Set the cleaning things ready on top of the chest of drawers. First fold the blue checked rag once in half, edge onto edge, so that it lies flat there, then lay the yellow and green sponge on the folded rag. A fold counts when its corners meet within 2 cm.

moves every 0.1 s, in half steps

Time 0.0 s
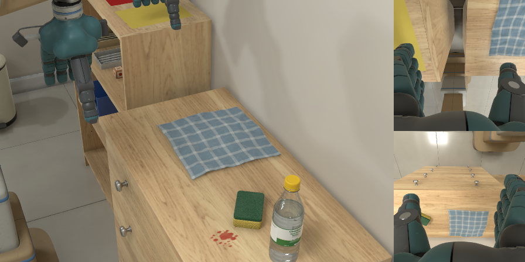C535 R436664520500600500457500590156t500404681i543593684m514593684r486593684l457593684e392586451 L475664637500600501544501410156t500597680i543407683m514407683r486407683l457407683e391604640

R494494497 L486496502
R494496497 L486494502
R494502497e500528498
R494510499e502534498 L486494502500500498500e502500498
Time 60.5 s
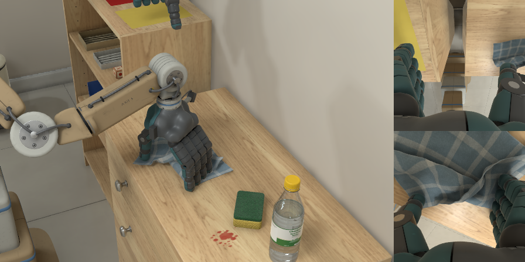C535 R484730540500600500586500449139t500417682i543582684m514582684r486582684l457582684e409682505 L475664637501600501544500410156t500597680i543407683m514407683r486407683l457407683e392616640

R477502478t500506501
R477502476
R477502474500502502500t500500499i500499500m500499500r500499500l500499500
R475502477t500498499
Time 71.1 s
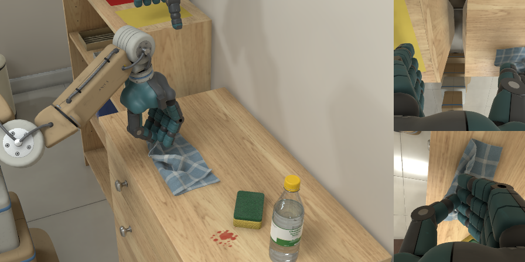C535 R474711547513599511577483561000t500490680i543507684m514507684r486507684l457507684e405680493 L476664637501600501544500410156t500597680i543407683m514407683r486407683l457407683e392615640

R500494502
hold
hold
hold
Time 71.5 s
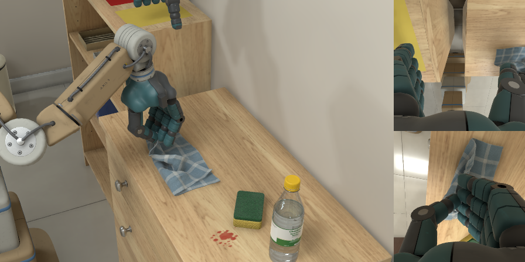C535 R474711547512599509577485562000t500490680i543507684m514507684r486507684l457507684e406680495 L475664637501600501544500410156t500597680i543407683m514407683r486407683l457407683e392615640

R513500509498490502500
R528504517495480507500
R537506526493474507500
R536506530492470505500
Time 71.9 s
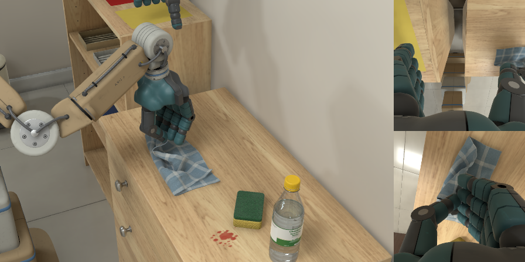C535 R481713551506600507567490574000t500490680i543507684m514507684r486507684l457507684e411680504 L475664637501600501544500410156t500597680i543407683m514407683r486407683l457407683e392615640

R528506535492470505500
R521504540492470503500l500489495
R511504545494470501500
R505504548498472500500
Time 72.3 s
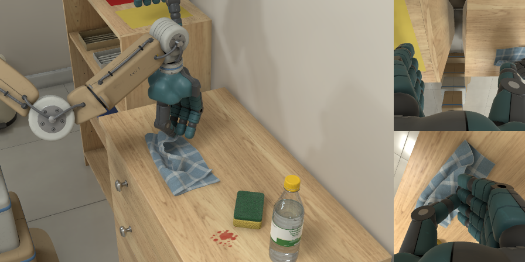C535 R485715559502600504551496586000t500490680i543507684m514507684r486507684l457507684e416679518 L475664637501600501544500410156t500597680i543407683m514407683r486407683l457407683e392615640

R501504548498474498500
R499502544498476498500
R496500537500482498500
R497500527500488498500i500489495
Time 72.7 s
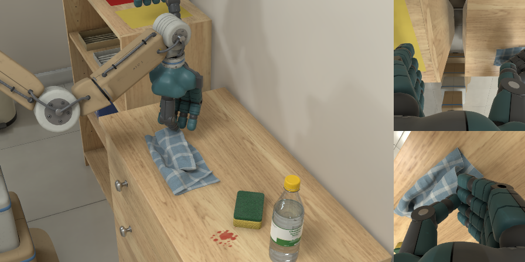C535 R486716569501600503534497594000t500491680i543507684m514507684r486507684l457507684e417679527 L475664637501600501544500410156t500597680i543407683m514407683r486407683l457407683e392615640

R498498514500494500500
R496496504500498500500
hold
hold
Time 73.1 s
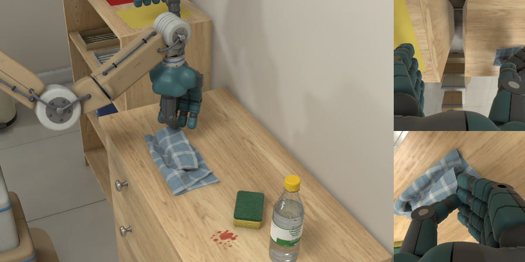C535 R486716570501600503532497595000t500491680i543507684m514507684r486507684l457507684e417679529 L475664637501600501544500410156t500597680i543407683m514407683r486407683l457407683e392615640

hold
hold
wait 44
L482498502
hold
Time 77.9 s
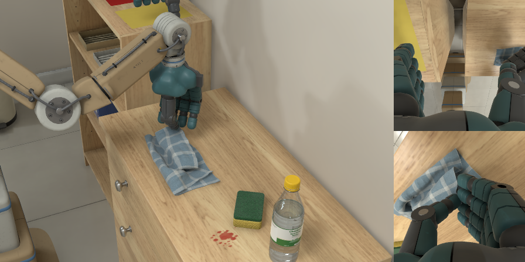C535 R486716570501600503532497595000t500491680i543507684m514507684r486507684l457507684e417679529 L475663637501600501544501410156t500597680i543407683m514407683r486407683l457407683e392616640

hold
hold
hold
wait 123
R485480496508498497500
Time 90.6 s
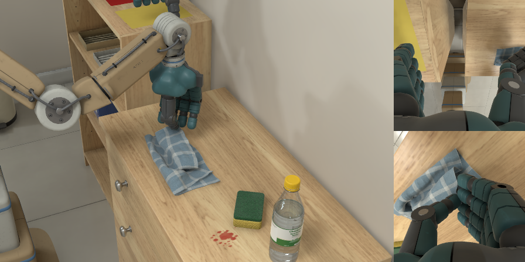C535 R486716570501600504532496595000t500491680i543507684m514507684r486507684l457507684e417679529 L475664637501600501544500410156t500597680i543407683m514407683r486407683l457407683e392616640

R475466491515494494500
R466460486517494494500 L484496498
R462460484516494496500
R458462485512496497500
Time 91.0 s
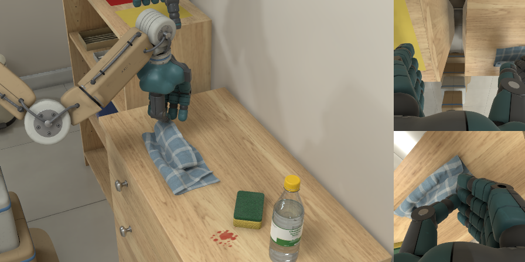C535 R479708567506599515527484595000t500491680i543507683m514507684r486507684l457507683e414681517 L475663636501600501544500410156t500597680i543407683m514407683r486407683l457407683e392617640

R456468487510496499500r500489495
R454474487508498499500
R454478485506500501500
R458482489504500502500 L486498502
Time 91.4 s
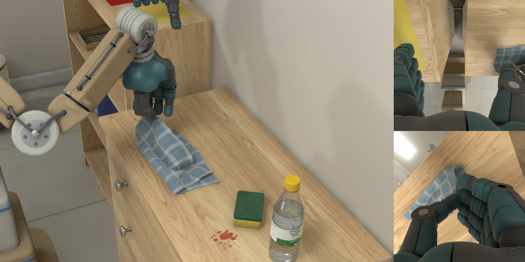C535 R470704564507598521526478594000t500491680i543507683m514507683r486507683l457507683e410681506 L475664637501600501544500410156t500597680i543407683m514407683r486407683l457407683e392616640

R469486491
R483490496
hold
hold
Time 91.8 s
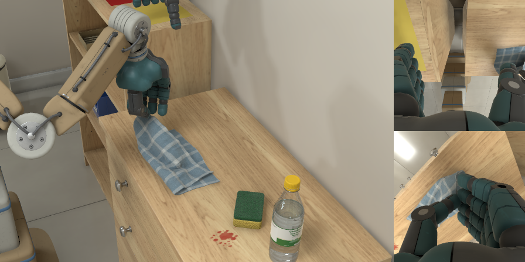C535 R467702563506598521526478594000t500491680i543507683m514507683r486507683l457507683e409681503 L475664637501600501544500410156t500597680i543407683m514407683r486407683l457407683e392617641

hold
hold
R488504499
R482512498
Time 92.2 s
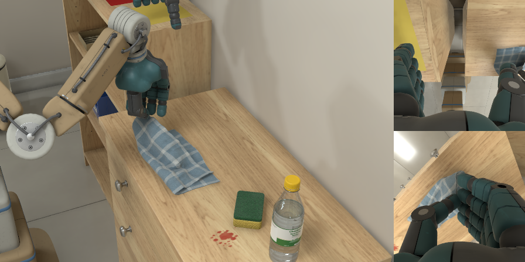C535 R466704563506598521526478594000t500491680i543507683m514507683r486507683l457507683e409682503 L475664637501600501544500410156t500597680i543407683m514407683r486407683l457407683e392617641

R478514498
R480512500502498500500
R482512500
R484510500500500500500
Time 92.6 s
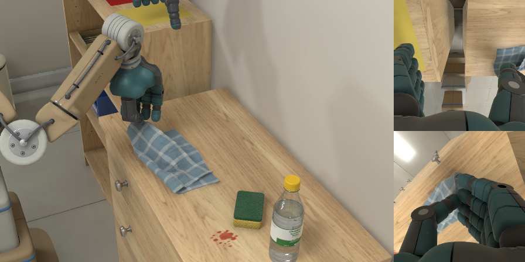C535 R462707563506597522526477594000t500491680i543507683m514507683r486507683l457507683e405684501 L475664637501600501544500410156t500597680i543407683m514407683r486407683l457407683e392617641

hold
hold
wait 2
R498498502
R509500511498500500500
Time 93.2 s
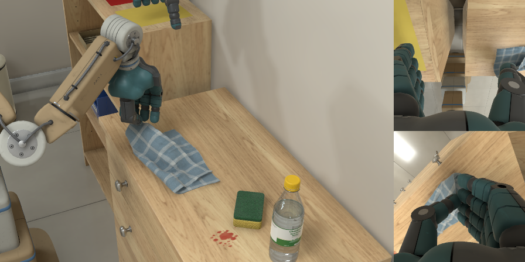C535 R462708563506598521526478594000t500491680i543507683m514507683r486507683l457507683e404685501 L475664637501600501544500410156t500597680i543407683m514407683r486407683l457407683e392617641

R521504524
R527506529498500500500 L488498501
R529508529498500500500
R527512529496500500500
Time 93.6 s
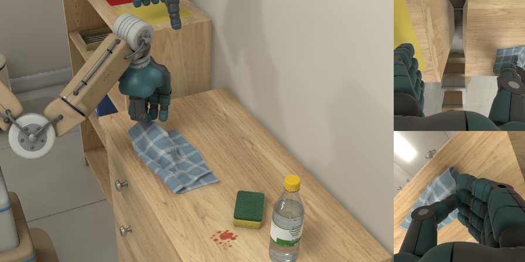C535 R468710568505598520526480594000t500491680i543507683m514507683r486507683l457507683e407686511 L475664637501600501544500410156t500597680i543407683m514407683r486407683l457407683e392616640

R525516527494502501500
R525518527492502499500
R525522525492502499500
R521526526490502501500
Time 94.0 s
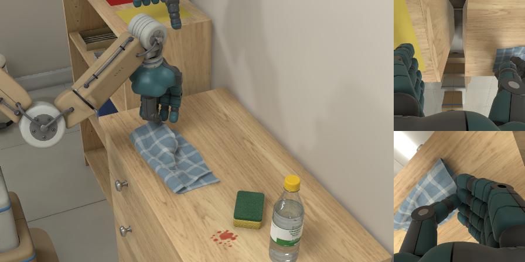C535 R474715574503599515527485595000t500491680i543507683m514507683r486507683l457507683e409686523 L475664637501600501544500410156t500597680i543407683m514407683r486407683l457407683e392616640

R521528524486502504500
R516530520484502504500
R514530519486502502500
R510526515488502501500
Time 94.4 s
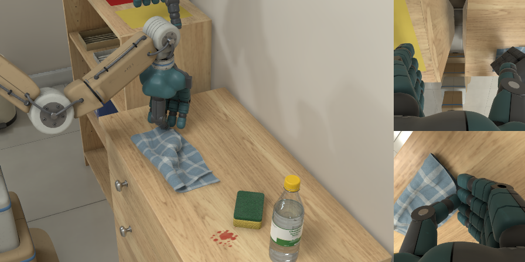C535 R479723578500600504529496596000t500491680i543507683m514507684r486507684l457507683e411685535 L475664637501600501544500410156t500597680i543407683m514407683r486407683l457407683e392616640

R505518509492502501500
R500510504496502498500
R498500502
hold
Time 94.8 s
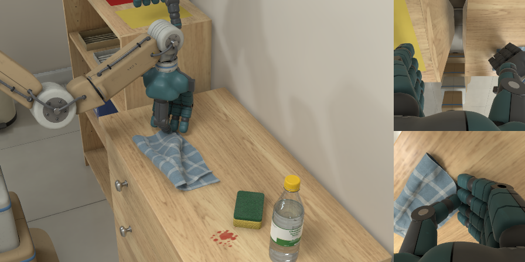C535 R480726579499600500530500595000t500491680i543507683m514507684r486507684l457507683e412684538 L475664637501600501544500410156t500597680i543407683m514407683r486407683l457407683e392617640

hold
hold
hold
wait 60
R499498506t500520490i500493497m500493497r500493497l500494497
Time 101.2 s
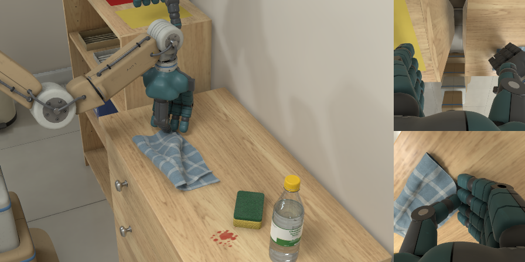C535 R480726579500600500530500595000t500491680i543507683m514507684r486507684l457507683e411684538 L475664637501600501544500410156t500597680i543407683m514407683r486407683l457407683e392616640

R499500510502498498500t500492500i500517502m500510501r500510501l500517502
R499498510504498498500t500460503i500542503m500539503r500539503l500542503
R499498508t500442501i500548501m500557500r500557500l500548501
R501498508504500498500t500448500
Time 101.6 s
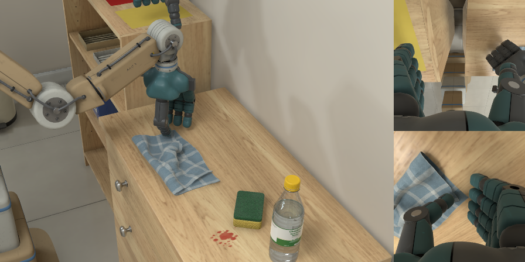C535 R481727581501600502529498596047t500467683i543540687m514540687r486540687l457540687e411684539 L475664637501600501544500410156t500597680i543407683m514407683r486407683l457407683e392616640

R501498508504500498500i500521498l500521498
R499496508504500500500t500480497i500513498l500513498
R499496510506500499500
R501496510506500497500t500494499i500504499m500504499r500504499l500504499
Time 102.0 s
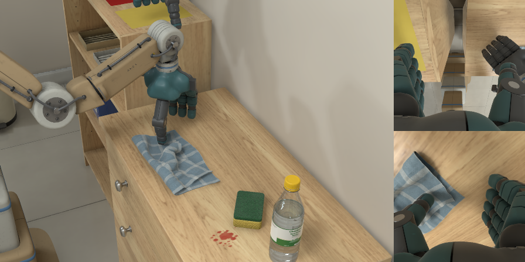C535 R481727583501600506529494595105t500434681i543565684m514565684r486565684l457565684e411684539 L475664637501600501544500410156t500597680i543407683m514407683r486407683l457407683e392616640

R501496512506500497500
R502496514508500497500
R504496518508500497500
R506496517506500497500
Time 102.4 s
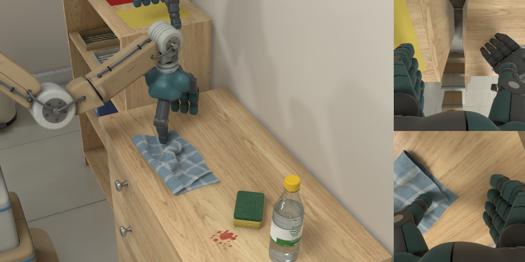C535 R483727586503599510529489595109t500431681i543566684m514566684r486566684l457566684e411685539 L475664637501600501544500410156t500597680i543407683m514407683r486407683l457407683e392616640

R506496519506500497500
R506496519
R504496518504500500500
R502496516
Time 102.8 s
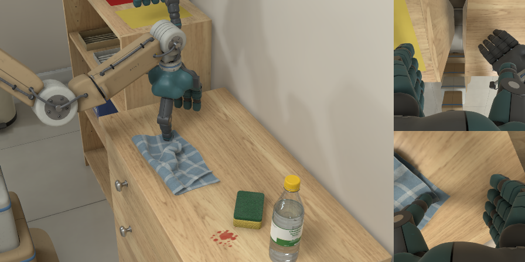C535 R485727590504599514529486595109t500431681i543566684m514566684r486566684l457566684e412683540 L475664637501600501544500410156t500597680i543407683m514407683r486407683l457407683e392616640

R502492514
R499474510502498498500
R498456502502494498500
R498452486498486500500
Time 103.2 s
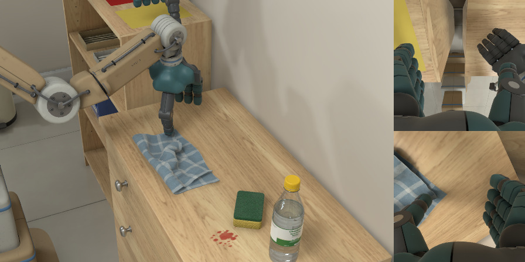C535 R486724592505599515528484595110t500431681i543566684m514566684r486566684l457566684e414682541 L475664637501600501544500410156t500597680i543407683m514407683r486407683l457407683e392616640

R499460470494478501500
R499476454492472499500
R500490444492468499500
R501496439492466501500
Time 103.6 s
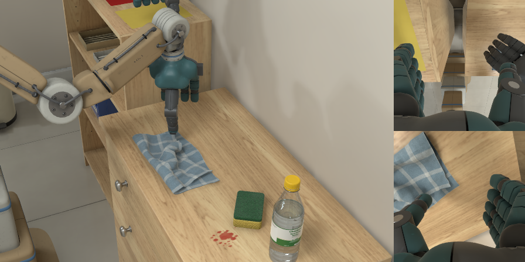C535 R486717583502599511507489599110t500431681i543566684m514566684r486566684l457566684e417680536 L475664637501600501544500410156t500597680i543407683m514407683r486407683l457407683e392616640

R501496437490466501500
R499494438490466499500
R499494440490466499500
R500496444492470499500
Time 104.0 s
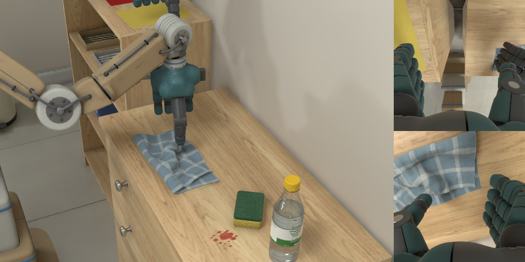C535 R487717569500600504480496598110t500431681i543566684m514566684r486566684l457566684e418679528 L475664637501600501544500410156t500597680i543407683m514407683r486407683l457407683e392617640

R499496452492474499500
R498496464494482499500
R497494476496488498500
R497496488498494500500
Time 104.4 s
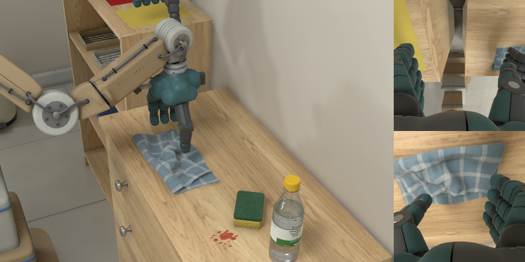C535 R487717560501600501465500594110t500431681i543566684m514566684r486566684l457566684e417679522 L475664637501600501544500410156t500597680i543407683m514407683r486407683l457407683e392617640

hold
R498496500500500500500
hold
hold
Rt500491499i500509499m500509499r500509499l500509499
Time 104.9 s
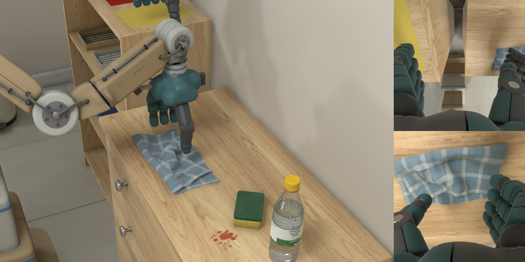C535 R487717560500600501464500593110t500431681i543566684m514566684r486566684l457566684e418679522 L475664637501600501544500410156t500597680i543407683m514407683r486407683l457407683e392616640

Rt500473494i500523496m500523496r500523496l500523496
Rt500456487i500542489m500542489r500542489l500542489
Rt500455482i500542486m500542486r500542486l500542486
Ri500529488m500529488r500529488l500529488
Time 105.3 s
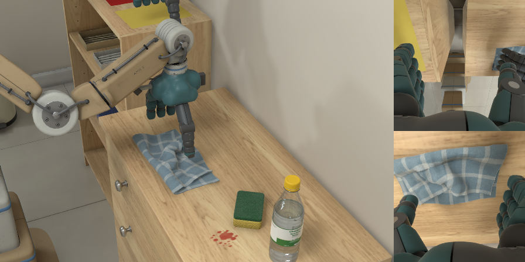C535 R487717560500600500464500593156t500397673i543604675m514604675r486604675l457604675e418679522 L475664637501600501544500410156t500597680i543407683m514407683r486407683l457407683e392617640

Rt500479487i500517490m500517490r500517490l500517490
Ri500509494m500509494r500509494l500509494
R496496500t500494496
hold
